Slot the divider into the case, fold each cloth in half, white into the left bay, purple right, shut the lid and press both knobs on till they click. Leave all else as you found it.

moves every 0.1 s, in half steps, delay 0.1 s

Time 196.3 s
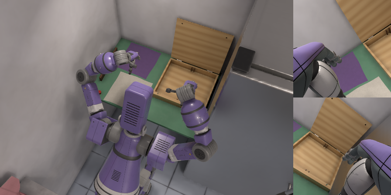C562 R543807422500600500542500591096t515488623i521606624m504606625r487607622e560805347 L472833488500600500458500409096t515512623i521394624m504394625r487393622e401829468

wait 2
Li501500500r500511501
Li502500500m501500500r500542494
Li502500500m502500500r502563467
Lr503549448
Lr502521457
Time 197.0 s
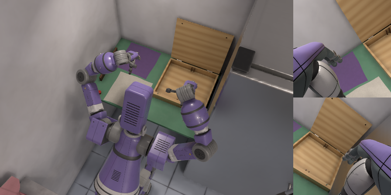C562 R543807422500600500542500591096t515488623i521606624m504606625r487607622e560805347 L472833488500600500458500409096t515512623i523394624m506394625r489458589e401829468

Lr501502478
Lr500499492
hold
Lr500500499
Ri501500500r500489501
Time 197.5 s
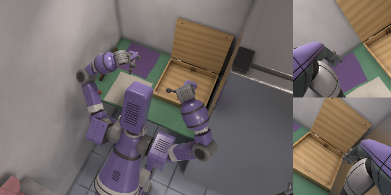C562 R543807422500600500542500591096t515488623i521606624m504606625r487607622e560805347 L472833488500600500458500409096t515512623i523394624m506394625r490459566e401829468

Ri502500500m501500500r500458494
Rm502500500r502437467
Rm502500500r503451448
Ri501500500r502480459
Rr501497481
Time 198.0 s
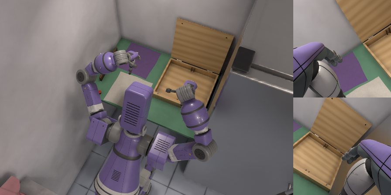C562 R543807422500600500542500591096t515488623i523606624m506606625r490540580e560805347 L472833488500600500458500409096t515512623i523394624m506394625r490460566e401829468

Rr500499493
Rr500500495
B498501495
B494503483
B488507467
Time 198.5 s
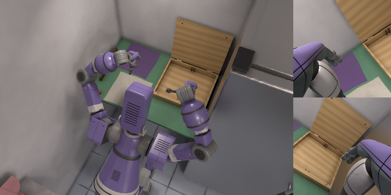C562 R544807420500600500544500590096t515488623i524605624m506606625r490540567e558805344 L474833488500600500456500410096t515512623i523394624m506394625r490460566e402829468

B482511451
B478514438
B476516431
B474517427
B475516429
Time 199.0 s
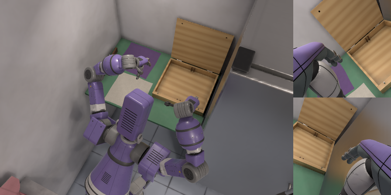C562 R543807396500600500560500580096t515488623i524605624m506606625r490540567e546805323 L488833476500600500440500420096t515512623i523394624m506394625r490460566e413829471

B478514437
B481512447
B486508460
B492504478
hold
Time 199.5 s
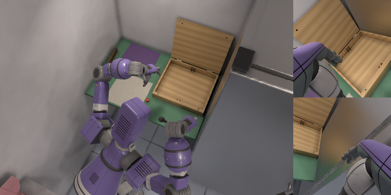C562 R538807372500600500575500566096t515488623i524605624m506606625r490540567e523805297 L499832462500600500425500434096t515512623i523394624m506394625r490460566e427829471

hold
hold
hold
hold
hold
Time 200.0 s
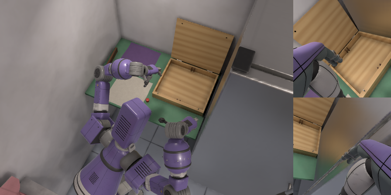C562 R538807372500600500575500566096t515488623i524605624m506606625r490540567e524805297 L500833462500600500425500434096t515512623i523394624m506394625r490460566e427829471

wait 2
R499496498 L500494500
R499486498e491484497 L499486498e511498502
R499476498e486472493 L499476498e517492504
R497466499e486462493 L499468498e514484503
R499460498e487456494 L499460498e512474500
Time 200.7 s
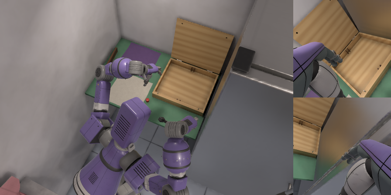C562 R538802372500600500575500566096t515488623i524605624m506606625r490540567e521800296 L499828462500600500425500434096t515512623i523394624m506394625r490460566e429827471

R500454500e485452495 L500452500e512466497
R500444500502500499500e483448499 L500444500502500499500e515462493
R500448500e485452503 L500448500e511462495
R500452500e488454500 L500454500e508462495
R500458500e490456499 L500458500e504462495
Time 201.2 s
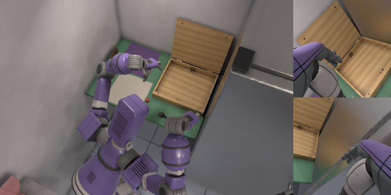C562 R538789372500600501575499566096t515488623i524605624m506606625r490540567e517787296 L499814461501600501425501434096t515512623i523394624m506394625r490460566e432818470

R500458500e490456499 L500456500e501460494
R500458500e492456498 L500456500e500460496
R499458498e492456498 L500456500e500458496
R499458498e492456498 L500458500e500460496
R500456500e490456499 L499456498e500458496
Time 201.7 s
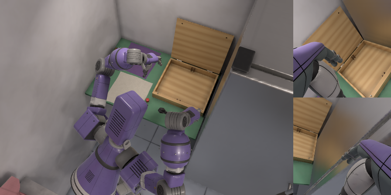C562 R537779372500600501575499566096t515488623i524605624m506606625r490540567e515778296 L499804461501600500425501434096t515512623i523394624m506394625r490460566e432809469

R500458500e492456498 L499458498e500460496
R500454500e492454498 L500456500e498458494
R499456498e491454497 L500456500e497458495
R499456498e491454497 L500454500e498458494
R499458498e491454494 L499458498e500460496
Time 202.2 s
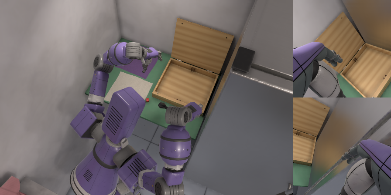C562 R537766371500600501575499566096t515488623i524605624m506606625r490540567e512763295 L499791461501600500425501434096t515512623i523394624m506394625r490460566e432796467

R500454500502500499500e490450495 L499454498502500499500e498458494
R498456501e490450495 L499454498e498458494
R497454499e488448496 L500452500e499458491
R499454498e488448496 L500456500e499458491
R500458500e487450494 L500460500e497462492
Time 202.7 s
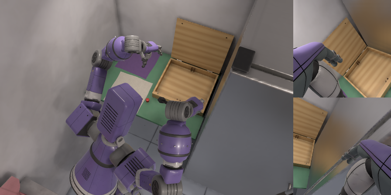C562 R537754371501600501575499566096t515488623i524605624m506606625r490540567e509750294 L499779461501600501425501434096t515512623i523394624m506394625r490460566e432785465

R500460500e487448494 L498458501e496462491
R500462500e487448494 L500460500e498464489
R501464502e487448494 L501464502e497464488
R504470502500500500500e488450493 L504474502498500501500e494470487
R508484505498500501500e492462495 L505488504e498484489
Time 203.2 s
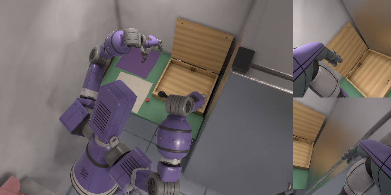C562 R537744371501600501575499566096t515488623i524605624m506606625r490540567e506737293 L499770461501600501425501434096t515512623i523394624m506394625r490460566e431775462

R507496507498500501500 L505498504498500501500e504498495
R506504506 L503506505
hold
hold
hold
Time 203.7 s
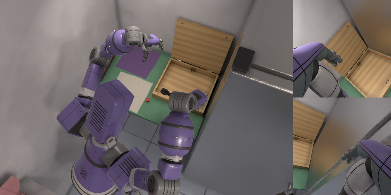C562 R538744372500600500575500566096t515488623i524605624m506606625r490540567e506735293 L500770462500600500425500434096t515512623i523394624m506394625r490460566e432776461

R496498498500500500500
R498506501502500506500t500505501i500491501m500494500 L495486489501506497500t500495501i500509501m500506500
R497522499506498517500t500511501i500486501m500489500e532520487 L483468470501518490500t500489501i500514501m500511500e469480501
R498538497513494527500t500511501i500487500m500488500e550538475 L470448450503530482500t500489501i501513500m500512500e443466501
R497550495517494537500t500512500i500489500m500488500 L461434432502538477500t500489500i501504500m500511500e426462500
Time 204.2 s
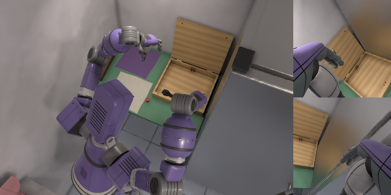C562 R537749373489599504573505568081t515498624i524592625m506596625r490540567e511739290 L497764457507600500418506443081t515502624i523408625m506404625r490460566e426772461

R495564496519492545500t500512500i500488500m500488500 L454424420502546473500t500495500i500503500m500505500e428462496
R493572497522492552500t500512500i500488500m500488500 L447410410501554468500t500499500m501500500e443474496
R493578497526492559500t500512500i500488500m500488500 L438404400502560466500t500491500i499507500m500504499r500500499e460486497
R491574494529494564500t500511500i500495500m500488500 L427406395505564463500t500498500i500501500m500502500r500500499
R487562491531496566500t500509500i500496500m500495500 L415420398509562463500t500492500i500503500m500505500
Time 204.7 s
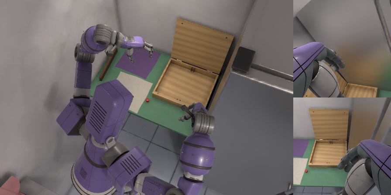C562 R534767372444580522562522576045t515516624i524575625m506577625r490540567e526758279 L483742433533594494406532487065t515493624i523414625m506411625r490460566e413766461

R484544489532500568500t500503500i500498500m500496500 L398434401514560462500t500503500i500498500m500500501r500500501
R482528488533504567500t500503500 L390448411515556464500t500503500i500498500m500499500
R484522486532504565500t500507499i500495499m500494499r500501499 L390454414516556466500
R492518484532506568500t500501500i500499500m500499500 L391464420517554468500
R503506479532510568500t500499500i500501500 L398480430517548468500
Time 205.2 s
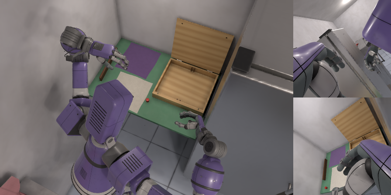C562 R529773370412525540547531583032t515524624i524570625m506570625r490541566e531786268 L457728409556581484427557537069t515495624i523412625m506411625r490460566e407768462

R513498475532512568500 L400494441517544468500
R517492475531512566500 L401502450518542469500
R525490472529512567500 L408506457518538472500
R536492467529514567500 L418510465516534473500
R550494463530516569500 L427516471514530474500
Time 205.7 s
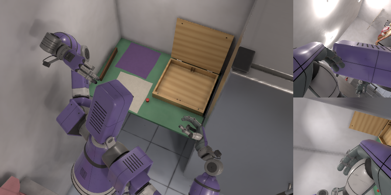C562 R535769363423459548537533587036t515521624i524572625m506572625r490541566e525814262 L433728396569567474463565567069t515495624i523412625m506411625r490460566e405773464

R558496460528516565500 L438520478511528476500
R566500458528516565500 L448522486509524477500
R573506455529516567500 L454522491508522478500
R580516454529514567500e455564500 L465520497506518480500
R586528449527514568500 L475518502503514482500
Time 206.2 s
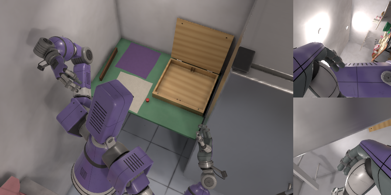C562 R554768351469413539530530591036t515521624i524572625m506572625r490541566e514835261 L420733393576554463492564577069t515495624i523412625m506411625r490460566e408781466

R592538448528516570500 L488518508501510483500
R594544447528516570500 L493516512499508484500
R595556448527514568500 L502514518496506486500
R593572449527512568500 L516514525494502490500
R595588451528512570500 L528512532490498492500
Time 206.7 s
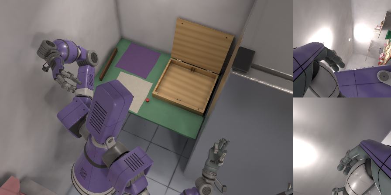C562 R578779338524405518526524593036t515521624i524572625m506572625r490541566e506847264 L419736395580543458505565575069t515495624i523411625m506411625r490460566e412788468

R596594453528512570500 L534512535490496492500
R588600460527510568500 L540514541487492494500
R581614467528510570500 L553518549484488498500
R572624475527508568500 L563522557482486502500
R572630480527508568500 L568526561482484502500
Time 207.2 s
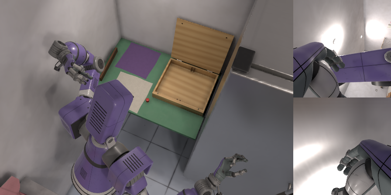C562 R605811325580441490522513597036t515521624i524572625m506572625r490541566e500859273 L432741408585533459502575566069t515495624i523411625m506411625r490460566e419806468

R567636486527508571500e508522535 L578538569480480506500e500584488
R554638496524506570500e510520538 L585556576482474512500
R542642506524504570500e517516537 L590572585480472517500
R538642511524504570500e526508533 L592582588480470520500
R531636515521506570500 L590598587479470523500
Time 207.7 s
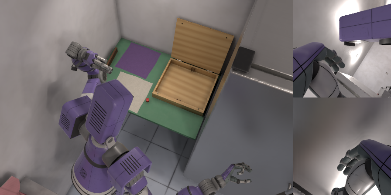C562 R620850324597504478522504597036t515521624i524572625m506572625r490541566e503863282 L455756429589537472480585549069t515495624i523411625m506411625r490460566e419831462

R520610516516506561500 L575612576484470527500
R509596518512504556500 L562626567486472530500
R502586518513504553500 L553634561487474532500
R500582519512504552500 L550640558488474534500e470574443
R502580518511504550500 L546642556489476535500e470564443
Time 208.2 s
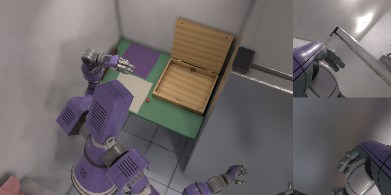C562 R622878329582553478524503597036t515521624i524572625m506572625r490541566e512862288 L471790447581557487449581530069t515495624i523411625m506411625r490460566e411853449

R500568514509504547500 L531648544492478536500e461558439
R494548509507504543500 L506652525493482538500e446554435
R488534503504504540500 L487652509494484539500e441548431
R487528501503504538500 L478652502497486540500e440542429
R488528503502506537500 L478652502496488538500e445534429
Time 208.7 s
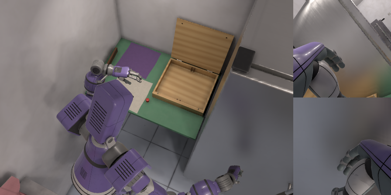C562 R620891331557580479526507596036t515521624i524572625m506572625r490541566e519858292 L473827453562578494423562516069t515495624i523411625m506411625r490460566e401865435

R489528502502506537500 L479652501496488538500e448526431
R479524509504506536500 L481642503495488537500e457518440
R462516515506504532500 L482620502496490531500e467512452
R439506527509504525500 L488582500498492523500e481506470
R418492539514506517500 L496536500
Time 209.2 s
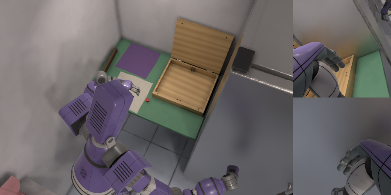C562 R612897334529594481527511596036t515521624i524572625m506572625r490541566e525855297 L467863454536593495407536505069t515495624i523411625m506411625r490460566e389871418

R404484547516506511500e442542487 L498508501
R403482548515506509500e438544492
R403482548515508509500
R403482548515508509500
R401480549516506511500
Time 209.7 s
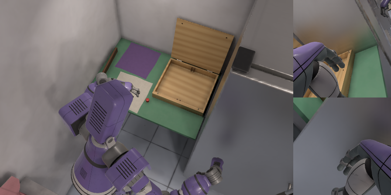C562 R587894346519598492533501594036t515521624i524572625m506572625r490541566e512864294 L466866454533594496406534504069t515495624i523411625m506411625r490460566e388872416

R401482549516506511500
R403482548515506509500e437530512
R401482549515506509500e434530516
R407482548515504509500e439524516
R416486542515504509500e443520515
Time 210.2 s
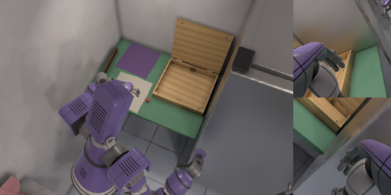C562 R558888361511599507539489592036t515521624i524572625m506572625r490541566e492874297 L466866454533594496406534504069t515495624i523411625m506411625r490460566e388872417

R430486535512504507500e449514514
R442490528509504506500e458510513
R463492519507502503500
hold
R498500501501500502500
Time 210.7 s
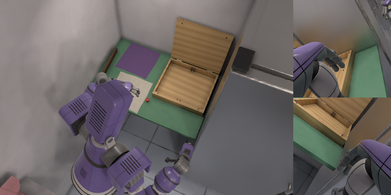C562 R546886368507599514542484590036t515521624i524572625m506572625r490541566e483876299 L466866454533594496406534504069t515495624i523411625m506411625r490460566e388872416

R502500499
hold
B500500502
B501499506
B502499512
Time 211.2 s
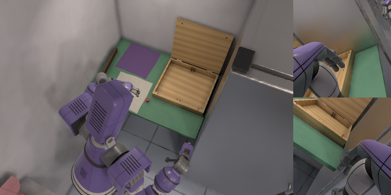C562 R546886369506599515541484590036t515521624i524572625m506572625r490541566e483876300 L465866454534594496406534504069t515495624i523411625m506411625r490460566e388872416

B502498519
R501500502 B503497527
B504497533
B505497539
B505496545
